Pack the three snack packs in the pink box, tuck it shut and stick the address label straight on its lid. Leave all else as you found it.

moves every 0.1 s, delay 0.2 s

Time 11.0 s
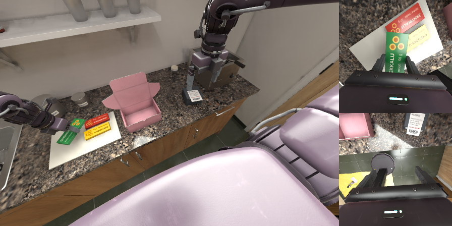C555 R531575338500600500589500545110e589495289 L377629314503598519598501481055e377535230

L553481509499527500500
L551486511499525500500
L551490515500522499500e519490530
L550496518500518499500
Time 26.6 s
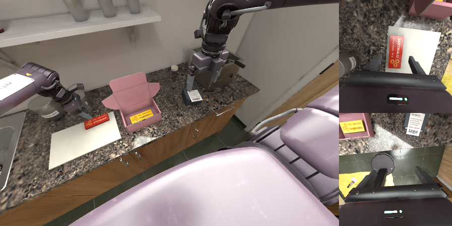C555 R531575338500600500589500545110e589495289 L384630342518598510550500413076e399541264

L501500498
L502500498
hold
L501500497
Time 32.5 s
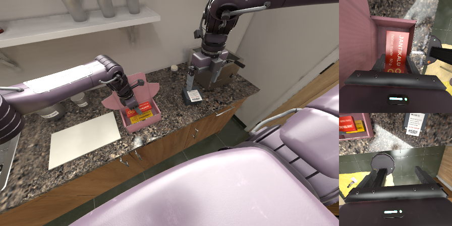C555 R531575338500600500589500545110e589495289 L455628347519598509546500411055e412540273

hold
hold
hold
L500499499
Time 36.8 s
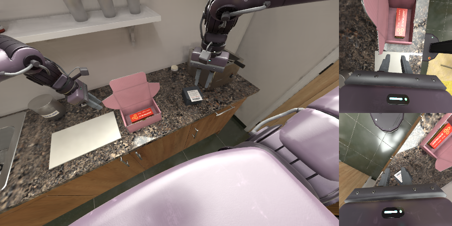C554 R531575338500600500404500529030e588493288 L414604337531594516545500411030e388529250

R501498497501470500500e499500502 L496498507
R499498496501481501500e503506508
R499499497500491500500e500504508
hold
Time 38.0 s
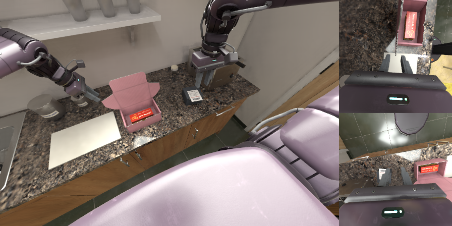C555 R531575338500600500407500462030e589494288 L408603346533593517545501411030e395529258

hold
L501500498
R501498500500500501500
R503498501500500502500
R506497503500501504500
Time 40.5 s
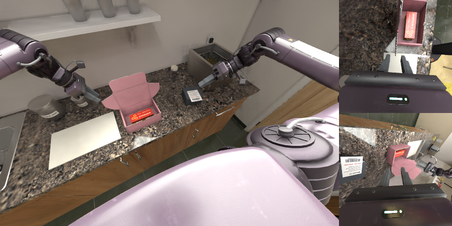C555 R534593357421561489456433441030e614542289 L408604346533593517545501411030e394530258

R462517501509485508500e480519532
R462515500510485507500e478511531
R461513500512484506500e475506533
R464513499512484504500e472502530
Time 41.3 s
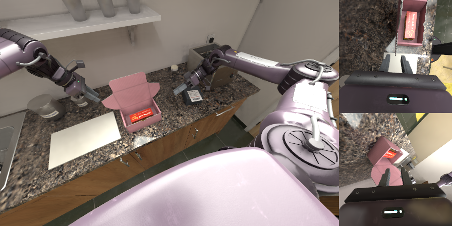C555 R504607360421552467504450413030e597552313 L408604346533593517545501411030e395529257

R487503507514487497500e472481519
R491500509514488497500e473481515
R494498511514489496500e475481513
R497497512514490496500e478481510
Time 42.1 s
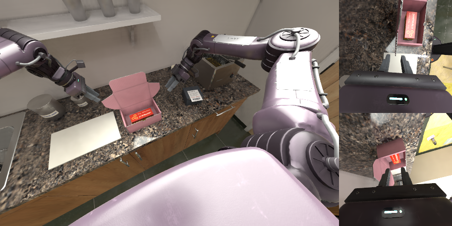C555 R496608369439572467535487407030e578536325 L409603346533593517545501411030e395529257

R504492510508495497500
R503493508507496497500
R503494506505497497500
R502495504504498498500
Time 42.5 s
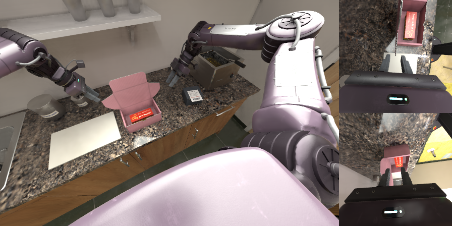C555 R497605375446579472543497410030e573529325 L409603346533593517545501411030e395529257

R501497501
R501499499
hold
R500499498
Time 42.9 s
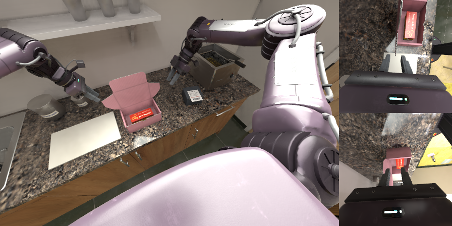C555 R498604377449582474545500411030e571526325 L409603346533593517545501411030e395529257

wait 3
R499499498
hold
hold
R499499498
R496501501 L500501498
R493504504 L501504499
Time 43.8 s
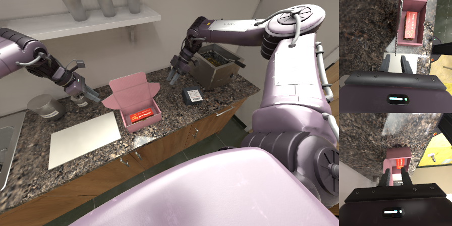C555 R498604377449582474545500411030e571526325 L409603346533593517545501411030e395529257

R487508509 L503508500
R481512514501500500500 L504511500
R478515514 L505515501
R479516510 L506518501
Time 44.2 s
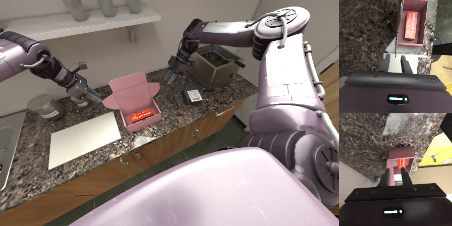C555 R495606380449582474545500411030e566528327 L409605346533593517545501411030e395530258

R481519502 L507518501
R484521495 L508517501
R486521492501500501500 L507515500
R487520492501500501470 L506512500501500500470
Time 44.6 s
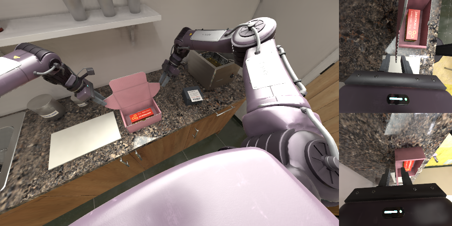C555 R485615385449582475545500411030e556533330 L413614348533593517545500411030e396534259

R491515493 L503508500
R494509495500500500500 L501505499
R497503497
R499500498
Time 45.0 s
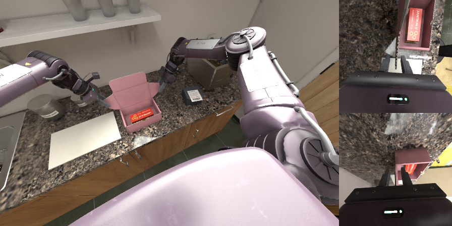C555 R480623382448582475545501411030e554538331 L414619349533593518545501411023e396538260

hold
hold
hold
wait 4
R501499499
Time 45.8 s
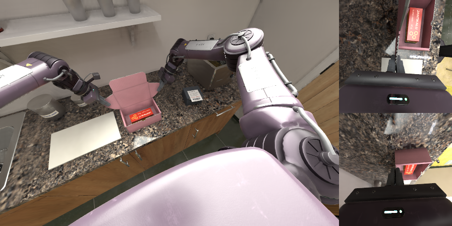C555 R480624382448582474546501411002e553539332 L415619349533593518545501411002e396538261

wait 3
R502500497500504500500 L501500496500497500500
R503500494500509500500 L502500495500492500500
R504500491500516500500 L504500492500484500500
R504500488500522500500 L505500491500478500500
R503500486500525500500 L507500490500475500500
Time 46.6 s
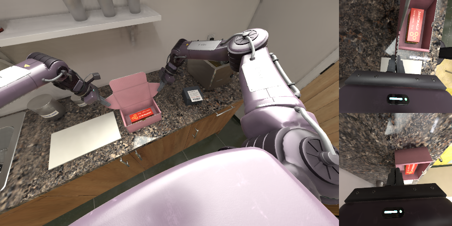C555 R480624382447582477542501409002e558539331 L415619349532593519548501412002e394538259

R502500485500527501500 L508499491500473499500
R501500485499527501500 L508499492499473499500
R499500486499527501500 L509499494499473499500
R497499487500527501500 L509500495500472499500
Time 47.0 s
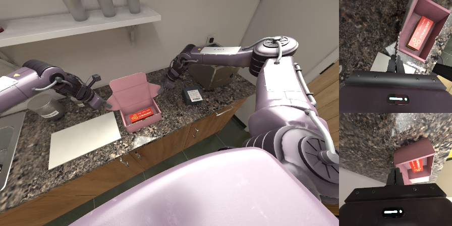C555 R481624378443582496509502400002e575542327 L417620345524592530575502434002e386542251

R496499486500526500500 L510500495500472499500
R494499486500526500500e496500502 L510500496499473499500
R493500487500527501500e490498505 L510500497499473499500
R492500488500526501500 L511499498500473499500
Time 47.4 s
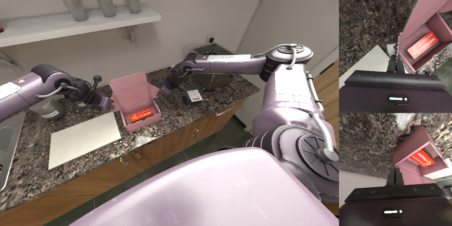C555 R480624371447581523462501407002e582545324 L422620343508592538597501476002e385544250

R491500489500526500500 L511500499500473499500
R491501489500526501500 L511500500500473500500
R490502490502525502500 L511501500502474500500e521494521
R492506490508520506500 L510504496509479503500e514492513
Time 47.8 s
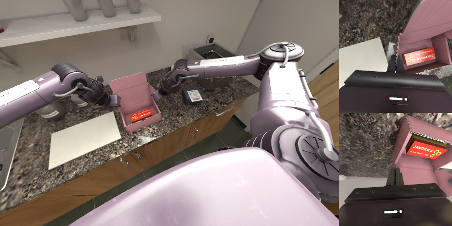C555 R477624367460581543428501431002e576545327 L426620343493592539598500518002e390545256

R495509490515514509500 L509508492516485506500e506501506
R498511490517507510500 L507509490517492507500
R500511492516502509500e500504500 L505509491516498508500
R501510493514500507500e491491502 L505509492514500507500
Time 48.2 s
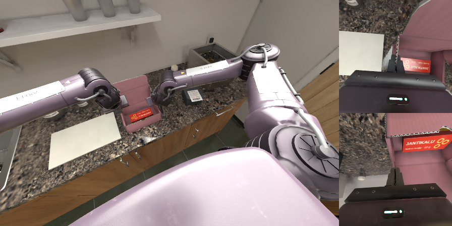C555 R474626363470574560411500455002e566548330 L430621343477587544589500546002e396543261

R501509495511499506500e482484504 L504507494511500505500
R502506497508499504500e480487505 L502505496507501504528
Re489494502 L501502497503501502500
hold
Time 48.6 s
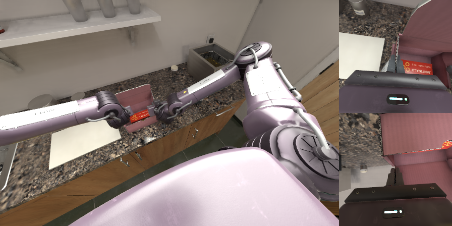C555 R474630361464551578409497459002e563546331 L432626340465569563586498550002e396547262

R500501499
L501499499
hold
hold
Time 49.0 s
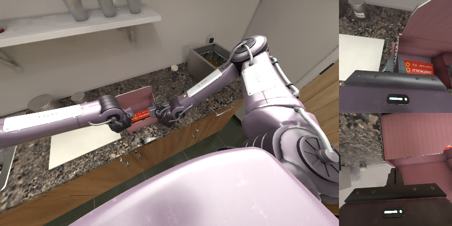C555 R475631361463548580409498459002e560543332 L433626339464566566587498549016e396548262

hold
L500498498
L502495495
L504491490
L508484484
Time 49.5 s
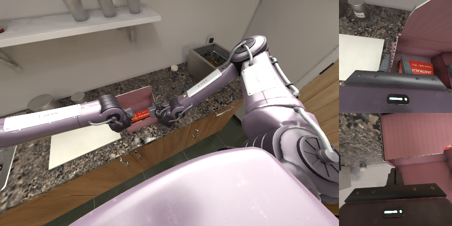C555 R475631361463548580409498459002e560543332 L433626339464567566587498549030e396548262

L510478480500498498500e505484504
L511473479500494495500e510468505
L509468480499489491500e511460503
L507464482498483484500e509455496
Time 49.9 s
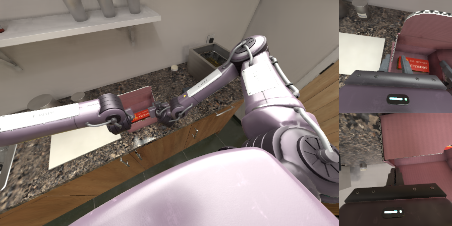C555 R475631361463548580409498459002e560543332 L436619333465567565586496550030e397544263

L506461484498478480500e506452489
L506459486498476478500e504454483
L506460489498475477500e504457479
L505463496498475478500e507460479
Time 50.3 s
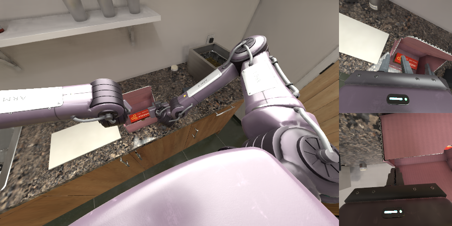C555 R474631361463548580409498459002e560543332 L439604326466576556569480569030e400525261

L504466505497475479530e511466484
L503470516497475481500e518472492
L502475526496474483500e526478501
L501480536496474484500e532487512
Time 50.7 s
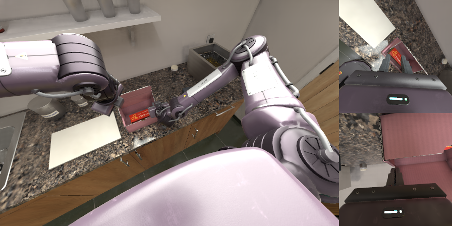C555 R474631361463548580409498459002e560544332 L441588325474587542529465589030e404507253

L500483544496475485500e533501523
L501489545496477487500e536512531
L503498542496480489500e541516532
L506512536497485492500e539522531
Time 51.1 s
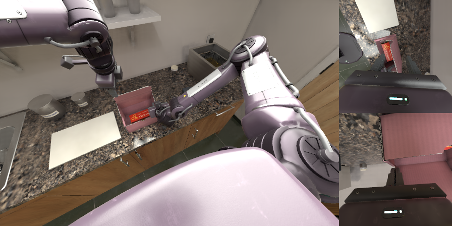C555 R474631361463548580409498459002e560544332 L442579340483595528484470594060e416501257

L508521528499490495500
L507520518500494498500
L504513510500497499500
L501506503
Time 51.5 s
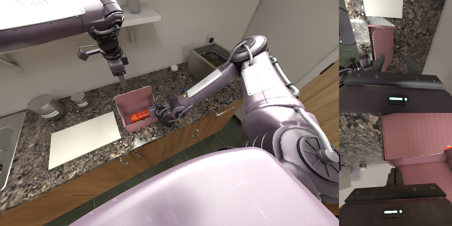C555 R474631360462548580409498459002e560543331 L444583357490598519458479588060e432510269

hold
L499499497501500500500
hold
hold
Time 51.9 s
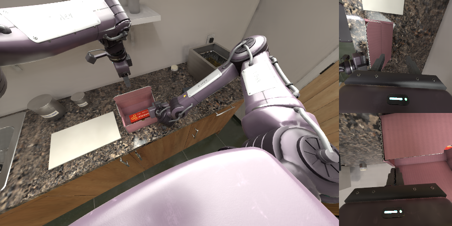C555 R474631360463548580409498459002e560543331 L446587360490598518456479587060e435514272

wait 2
L499501499
hold
L499500498
hold
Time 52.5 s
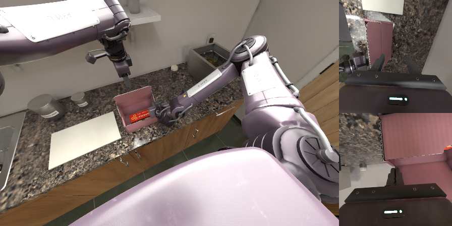C555 R474631361463548580409498459002e560543332 L446587360490598519456479587060e435514272

hold
L500501494500501500500
L502503490499501499500
L505508484498501499500
L507512479497500499500
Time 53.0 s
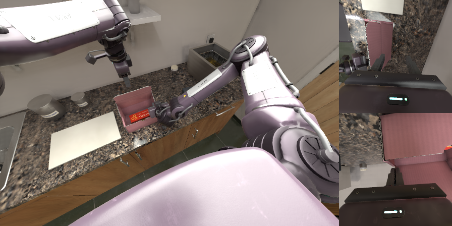C555 R474631360463548580409498459002e560543332 L446588359490598519456479587060e434514272

L508515477496500498500
L509519477495500497500
L507524480495500498500
R500500499 L505528485495500498500
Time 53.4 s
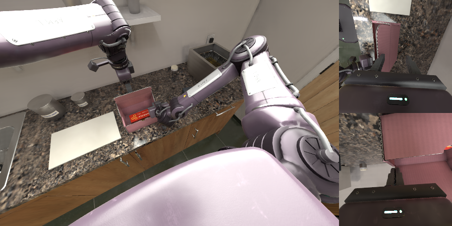C555 R474631361463548580409497459002e559543332 L448591353492598516456482588060e429513271

L502530492495500498500
L499531498495500498500
L496528505496500498500
L493524509496500498500
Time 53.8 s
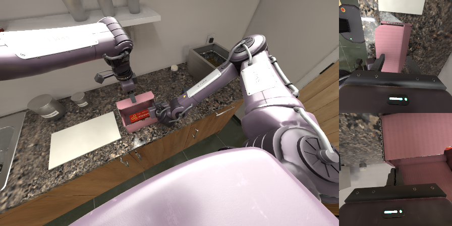C555 R474631361462547580409498458002e559543332 L451602347496600508456491589060e426518273

L494516509497500498500
L496509507
hold
hold
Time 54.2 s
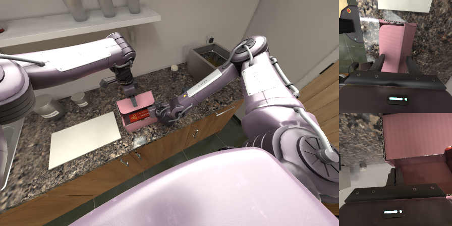C555 R474631361463548580409498459002e560544332 L450613350500600500455500589061e432527277

hold
L499500500500500500473
hold
hold
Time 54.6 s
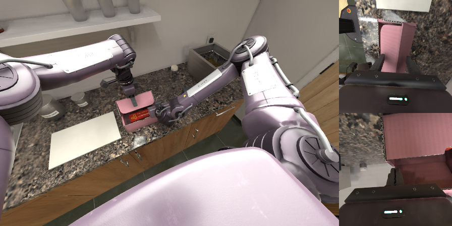C555 R475631361463548580409498459002e560544332 L450614350500600500456500590061e433528278

hold
hold
L500499498501500500500
hold
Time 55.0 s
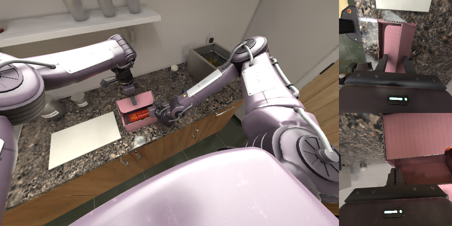C555 R475631361463548580409498459002e560544332 L449614351500600499456501590038e434528278

L500499497
hold
hold
hold
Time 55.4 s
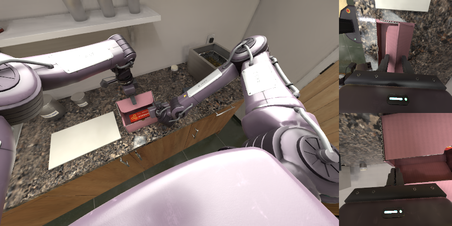C555 R475631361463548580409498459002e560543331 L449614351500600500456500590035e433528277

hold
R500500499499500500524
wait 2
R500500499500500500500
hold
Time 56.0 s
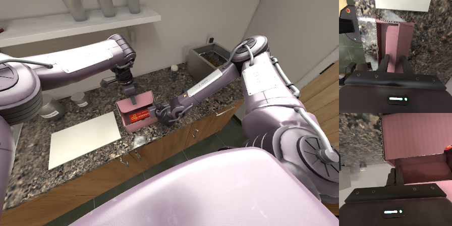C555 R475631361463548579409498459002e560543331 L449614351500600500456500590035e433528277

R499499498
hold
hold
R501498496
R503495492
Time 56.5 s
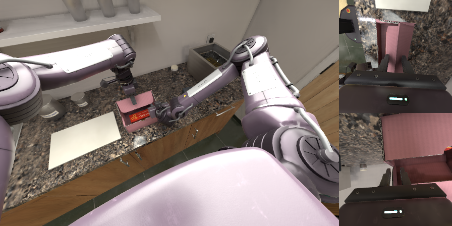C555 R475631360463548579409498459026e560544331 L449614351500600500456500590035e433528277

R506490485
R511486476
R515483475498501501504 L500500497501500501500
R519481480495504504500 L500501496503500501500
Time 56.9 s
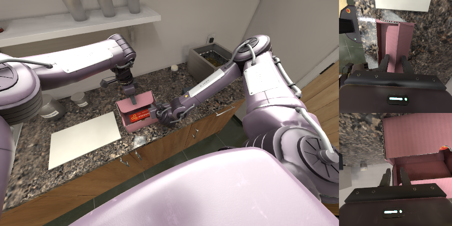C555 R476629357463548579409498459026e562543331 L449614351500600500456500590035e433528277

R523481491490509509500e552522481 L501504493506500503500
R526483506485513514500e556527474 L503507490509500505500e481493493
R529484516482516516500e547521473 L504510488512500506500e479494491
R529485520482518517500 L504512487514500506500e481496493
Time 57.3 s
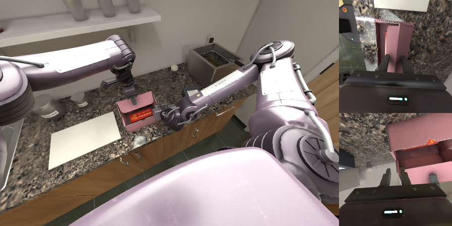C555 R483622349464551578408491463026e578546326 L450615350499600503456496590035e429526276

R526487522482519517500 L504515487514500506500
R522488524482520516500 L505517486513500506500
R520490525482521515500 L505519486510500505500
R517493527483523515500 L504520488506500503500
